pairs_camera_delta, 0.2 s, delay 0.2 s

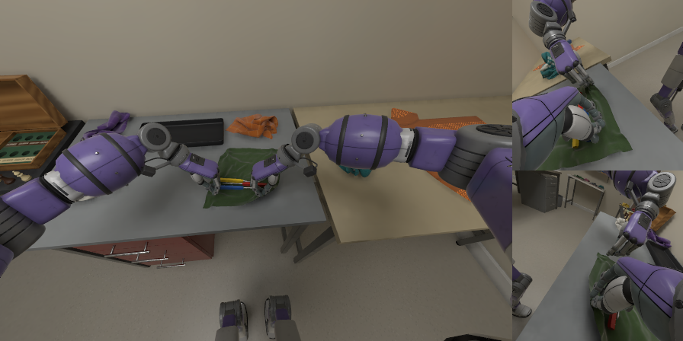R 27 69 552, 2 72 69, -100 -2 4, 0, tips 15 48 123, 23 60 125, 6 55 124, -10 43 56. L -148 64 555, 2 72 69, -100 6 -3, 0, tips 15 -56 120, 23 -60 125, 4 -40 120, -10 -43 56. Base. Head -5 55. Camera 1342, 0 -57 -82

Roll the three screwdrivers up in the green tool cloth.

R: position x=+1 y=-17 z=+2 rotation rx=-5.0 ry=+0.3 rz=-0.2 grip=+1 thumb thumb_x=+3 thumb_y=+21 thumb_z=-10 index index_x=-2 index_y=-11 index_z=-4 middle middle_x=+0 middle_y=-9 middle_z=-5 ring ring_x=+0 ring_y=-1 ring_z=+0 | L: position x=+0 y=-17 z=+2 rotation rx=-5.0 ry=+0.9 rz=+0.4 thumb thumb_x=-1 thumb_y=+9 thumb_z=+2 index index_x=+0 index_y=+1 index_z=+0 middle middle_x=+1 middle_y=-7 middle_z=+3 ring ring_x=+0 ring_y=+1 ring_z=+0 | base forward=+0 left=+0 turn_left=+0.0
